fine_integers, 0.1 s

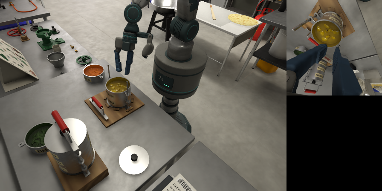R 475 -17 203, 38 20 -90, -45 89 1, 22. Camera 922 469 707, -54 -45 -71, -67 74 5
47533,-1737,20288,-6267,26296,1511,2200

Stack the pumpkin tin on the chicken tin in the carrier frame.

48521,-5399,23679,-3105,26894,770,2499
